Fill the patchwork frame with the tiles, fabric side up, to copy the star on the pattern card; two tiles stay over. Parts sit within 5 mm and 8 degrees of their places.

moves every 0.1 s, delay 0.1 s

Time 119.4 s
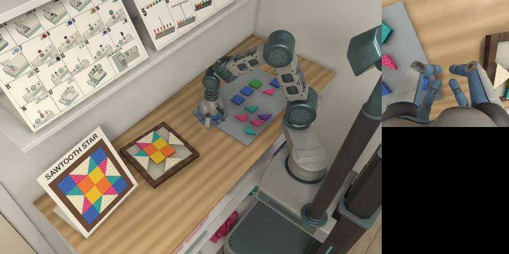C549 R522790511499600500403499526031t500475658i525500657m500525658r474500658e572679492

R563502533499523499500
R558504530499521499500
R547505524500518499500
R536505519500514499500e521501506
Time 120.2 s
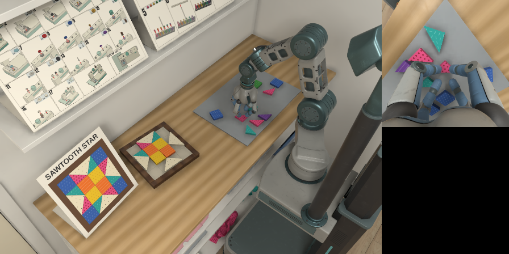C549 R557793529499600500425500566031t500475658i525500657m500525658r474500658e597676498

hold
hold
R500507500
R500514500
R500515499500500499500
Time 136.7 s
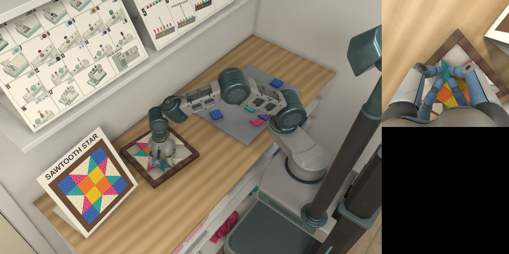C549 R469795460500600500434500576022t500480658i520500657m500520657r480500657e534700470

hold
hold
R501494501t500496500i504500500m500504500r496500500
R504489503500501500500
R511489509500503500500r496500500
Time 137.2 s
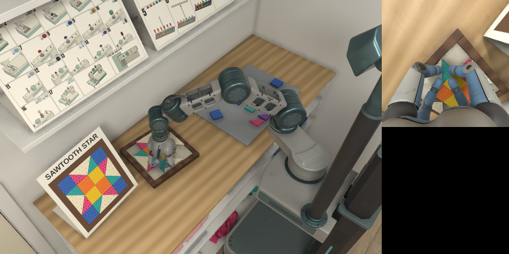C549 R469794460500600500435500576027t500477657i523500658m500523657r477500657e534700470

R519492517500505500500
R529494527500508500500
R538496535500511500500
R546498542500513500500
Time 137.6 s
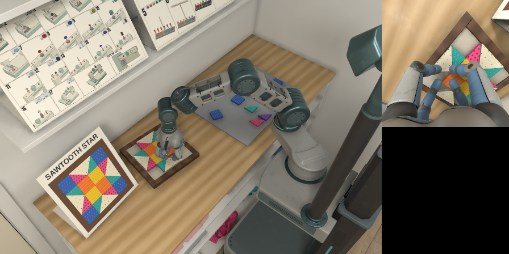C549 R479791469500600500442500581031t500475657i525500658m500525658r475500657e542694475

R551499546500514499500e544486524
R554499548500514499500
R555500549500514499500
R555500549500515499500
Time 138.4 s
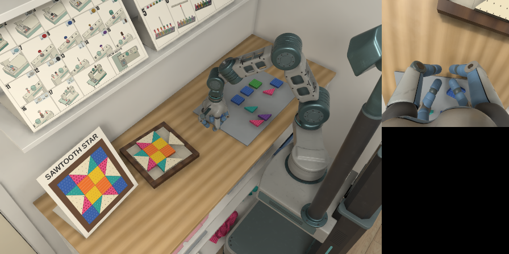C549 R525790510499600500482500598032t500475657i525500658m500525658r474500657e579682492

R555500549500515499500
R555500550500515499500e534500514
R555500550500515499500
R555500549500515500500
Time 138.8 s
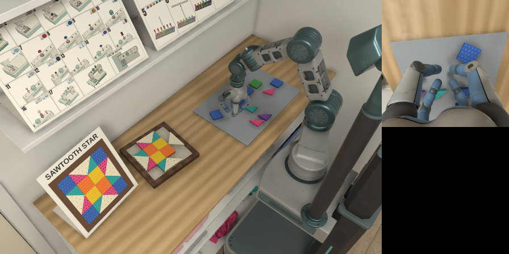C549 R549790531500600500504500600032t500475657i525500658m500525658r474500657e594680498

R554500549500515500500
R555500549501515500500
R554500549501514499500
R551502546500513499500e522510519
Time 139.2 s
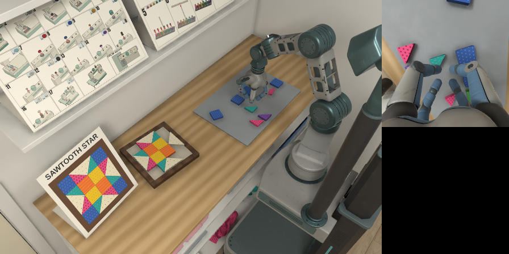C549 R573790552499600500526500596032t500475657i525500658m500525658r474500657e606681505

R546504542500513500500
R539505534501511500500
R529505526501508500500
R518504516501505499500
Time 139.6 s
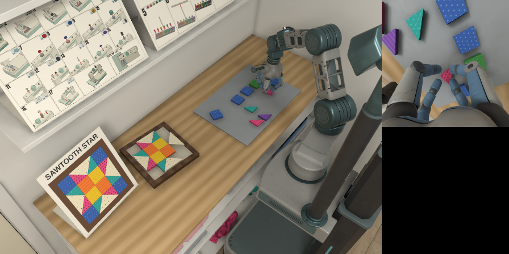C549 R592792569499600500542501591032t500475657i525500658m500525658r474500657e615685514

R510503509
R503501504500501500500
hold
hold
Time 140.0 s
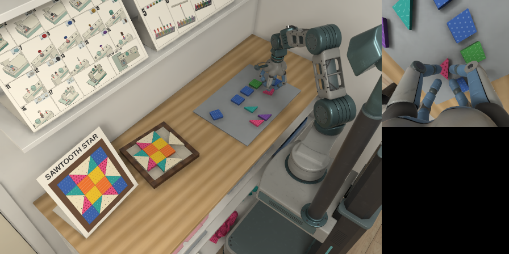C549 R596793572500600500546501589032t500475657i525500658m500525658r474500657e616687517

hold
hold
R499507500
R499514499
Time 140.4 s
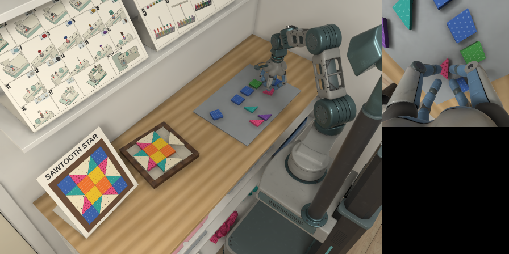C549 R596793572500600500546500589032t500475657i525500658m500525658r474500657e616687517

R499514500
R500509500501500500500
R500505500
hold
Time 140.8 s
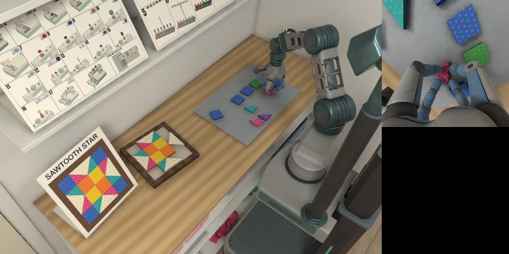C549 R595799572500600500546500589032t500475657i525500658m500525658r474500657e615689519

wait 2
Rt500505500i495500500m500495500r505500500
hold
Rt500505500i495500500m500495500r505500500
Rt500505500i495500500m500495500r505500500
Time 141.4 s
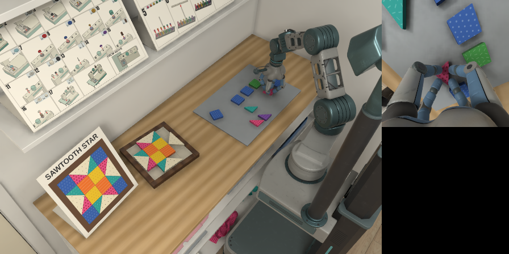C549 R595799572500600500546500589025t500478658i522500658m500522658r477500658e615689519

R500500500t500505500i495500500m500495500r505500500
Rt500505500i495500500m500495500r505500500
Rt500501500i495500500m500495500r505500500
Rt500502499i498500499m500498499r503500499
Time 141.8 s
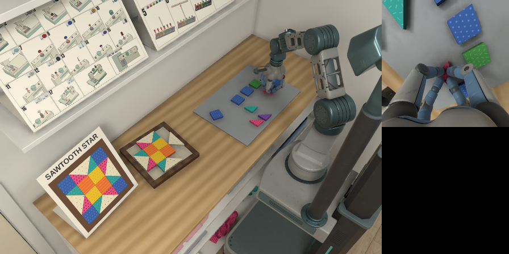C549 R595798572500600500546500589016t500483658i517500658m500517658r481500658e615689519

Rt500505498i494500497m500494497r506500497
hold
Rt500505498
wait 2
R500493500
R499485499500499500500
R496483496500497500500
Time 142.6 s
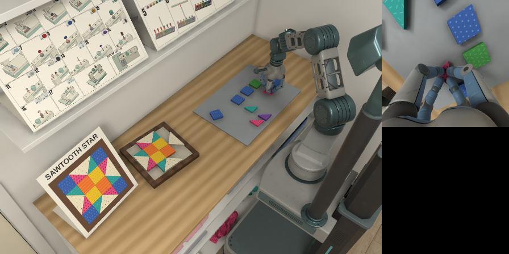C549 R595797572500600500546500589015t500483658i517500658m500517658r481500658e615688518

R490488491500493500500
R480494482500486499500
R470497473500479499500
R459498463500472500500e486494482
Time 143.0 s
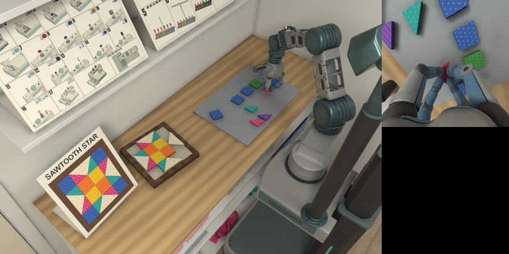C549 R591792568500600500535500594015t500483658i517500658m500517658r481500658e614685514

R452500456499466500500e483494480
R447500451499463500500e479494480
R443500449499461500500
R443500448500460500500
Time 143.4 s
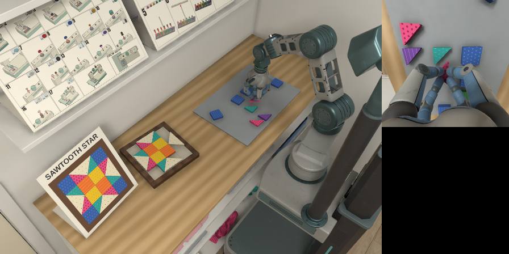C549 R571792550500600500488500599015t500483658i517500658m500517658r481500658e607682506

R443500448500460500500
R443500448499460500500
R443500448499460500500
R443499448499460500500e465506486
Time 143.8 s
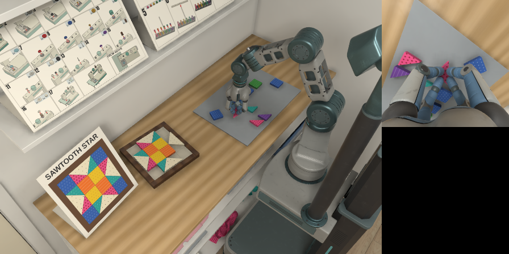C549 R546792528500600501433500575015t500483658i517500658m500517658r481500658e594681498

R442497448500460500500e465508484
R443496448500460500500
R443495447500460500500
R443496448499460500500
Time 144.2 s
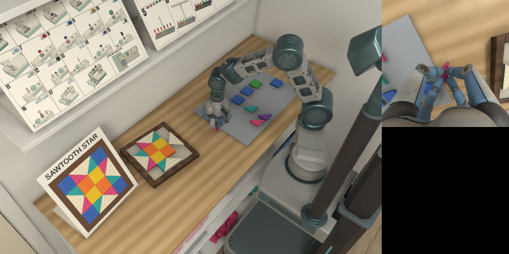C549 R521791505501600500403500523015t500483658i517500658m500517658r481500658e578683492

R444498449499460501500
R447501452500463501500
R451502456500466501500
R460502463500472500500e469518483
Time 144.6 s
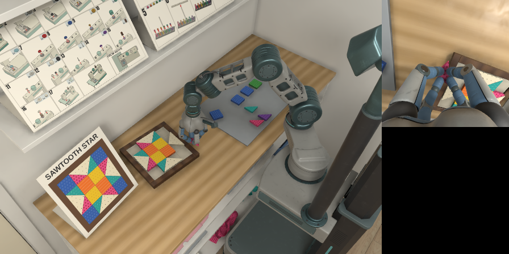C549 R497790483500600500406500465015t500482658i517500658m500517658r481500658e559688483

R470502472500479501500e475515486
R482502483500487501500
R489502491500493501500
R496500497500497501500
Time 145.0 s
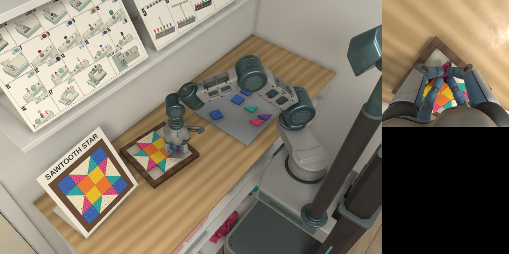C549 R483791471501600500423501436015t500482658i517500658m500517658r481500658e547694477

hold
hold
hold
R500503500
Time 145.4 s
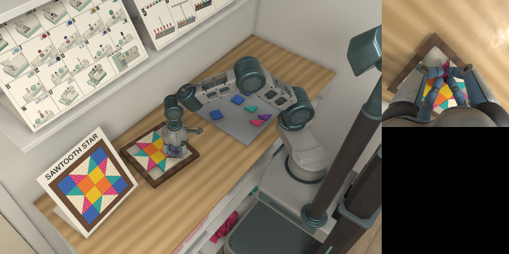C549 R482791470500600500425500434015t500482658i517500658m500517658r481500658e547694477

R500506500
R500507501
R500507500
R499505499
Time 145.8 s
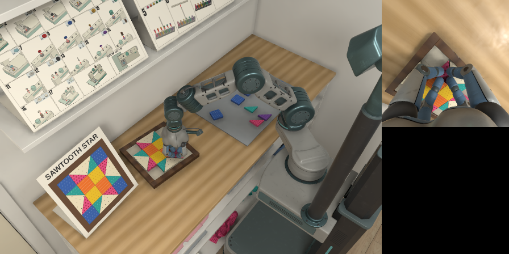C549 R482793470500600500425500434015t500482658i517500658m500517658r481500658e546695477

R497504499500499500500
R497503499
R499503500
hold
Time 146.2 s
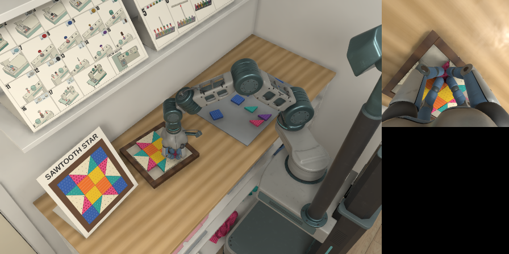C549 R481795470500600500425500434015t500482658i517500658m500517658r481500658e545696476

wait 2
R500500500m500495498
Rt500502498i497500498m500498498r504500498
Rt500499499i502500499m500502499r500500499
Rt500496499i504500499m500504499r498500499
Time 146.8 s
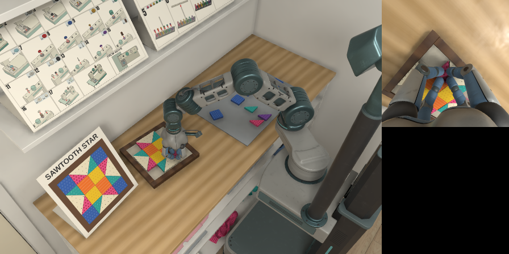C549 R481795470500600500425500434016t500482658i517500658m500517657r481500658e545696476

Ri505500500m500505500r497500499
hold
hold
hold
hold
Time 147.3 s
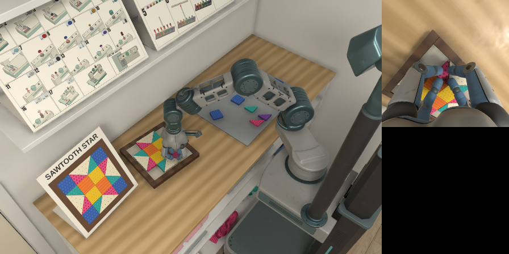C549 R481795470500600500425500434024t500479657i521500657m500522657r478500657e545696476

R501495501t500496500i504500500m500504500r496500500
R504490503
R512489509
R521491517
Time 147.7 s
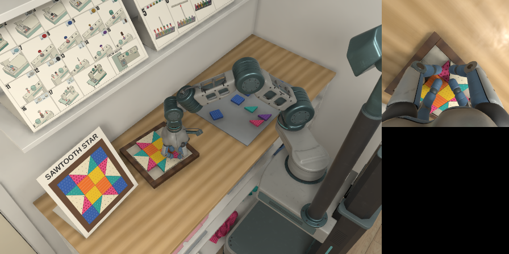C549 R483793471500600500425500434031t500475657i525500657m500525657r475500657e546695477

R533494527500499500500
R543497536500498499500
R552498544500497499500
R557499548
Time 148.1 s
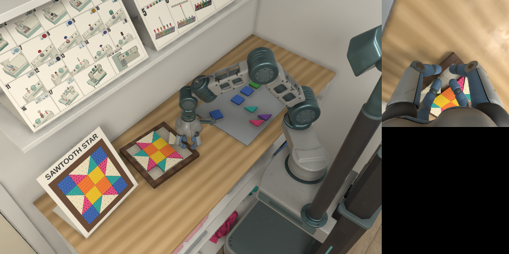C549 R498791484500600500427500432032t500475657i525500657m500526657r474500657e558689482

R560499551500498500500e549488520
R561500551500497499500e548491518
R562500551500497499500
R562500551500498499500
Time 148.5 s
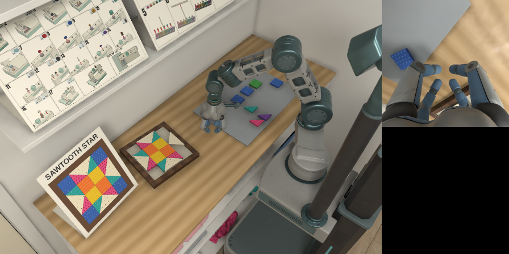C549 R524790505500600500429500429032t500475657i525500657m500526657r474500657e579683490

R561500552500498499500
R561500551500497499500
R557502548
R552504543500498500500
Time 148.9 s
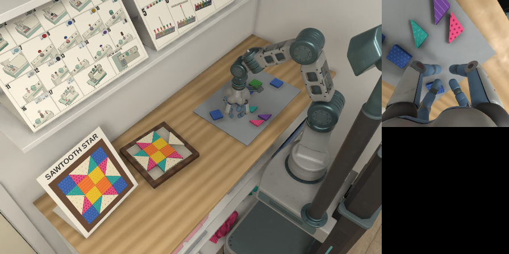C549 R551791527500600500432500426032t500475657i525500657m500526657r474500657e596680496

R543505536
R533505527501499499500e515505508
R520504517501499499500
R511502509
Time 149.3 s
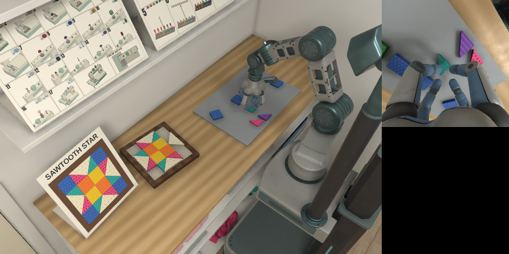C549 R568793541500600500434500425032t500475657i525500657m500526657r474500657e606681501

R504501504
R501501501
hold
hold
R499507500
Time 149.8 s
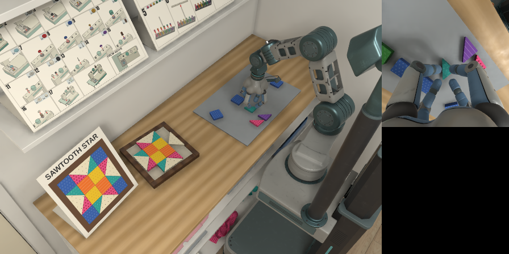C549 R570793543500600500434500425032t500475657i525500657m500526657r474500657e607681502

R499514500
R500514500
R500510500
R500505500
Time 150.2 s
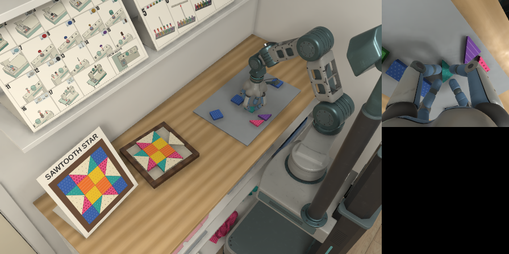C549 R570798543500600500434500425032t500475657i525500657m500526657r474500657e605683504

hold
hold
hold
Rt500504500i495500500m500496500r504500500
hold
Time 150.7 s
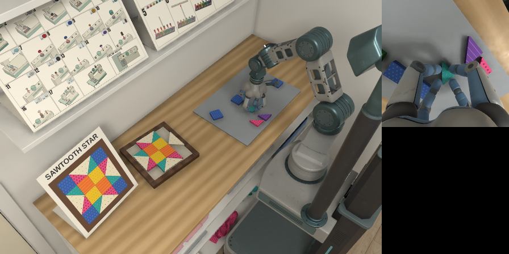C549 R570799543500600500434500425032t500475657i525500657m500526657r474500657e604683505

Rt500504500i495500500m500496500r504500500
Rt500505500i495500500m500495500r504500500
Ri495500500r504500500
Rt500505500i495500500m500495500r504500500
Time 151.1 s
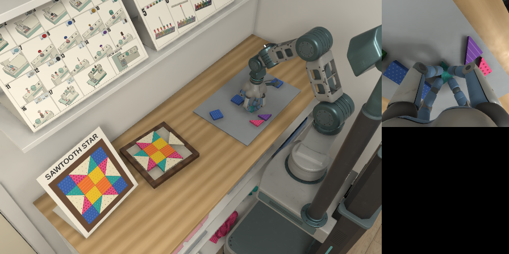C549 R570799543500600500434500425022t500480657i520500658m500521657r479500657e604683505

Rt500499500i494500500m500495500r505500500
Rt500499500i494500500m500495500r499500500
Rt500501499i499500499m500499499r501500499
Rt500505498i494500497m500495497r506500497
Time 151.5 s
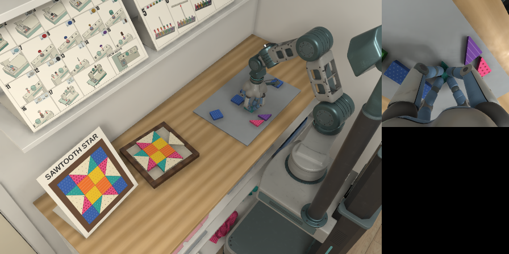C549 R570798543500600500434500425018t500481658i516500659m500518658r480500658e605683505

hold
Ri494500497
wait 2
R500493499
R499485499
R495483496
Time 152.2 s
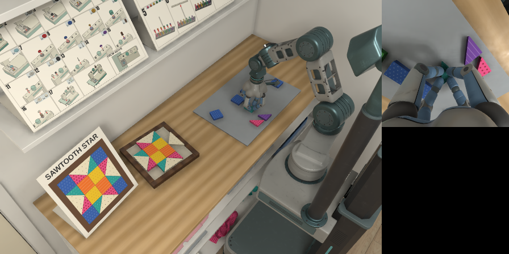C549 R570798543500600500434500425018t500482657i517500658m500519658r482500657e605683504

R488488492500501500500
R477493484
R466496477500501500500
R454498468500502500500
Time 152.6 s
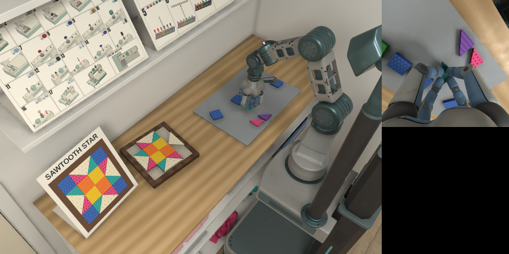C549 R564792539500600500433500425018t500482657i517500658m500519658r482500657e604680501

R445500462499503500500
R439501457499503500500e465508491
R436500455500502500500
R436497454500502500500
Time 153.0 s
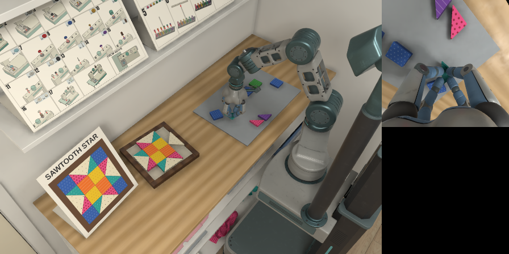C549 R542792524500600500431500428018t500482657i517500658m500519658r482500657e591681497

R434496454500503501500
R435495454500503501500
R436495455500502501500
R439498458499502500500
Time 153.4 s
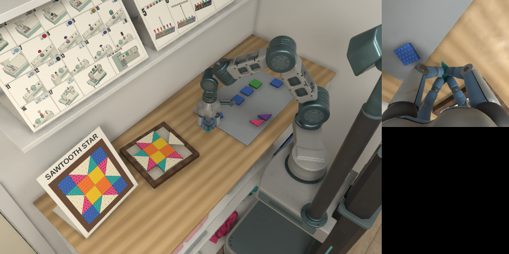C549 R514790504500600500428500431018t500482657i517500658m500519658r482500657e572685491

R445501461499502500500
R455502468500502501500e466517486
R465502475
R479502485500501501500
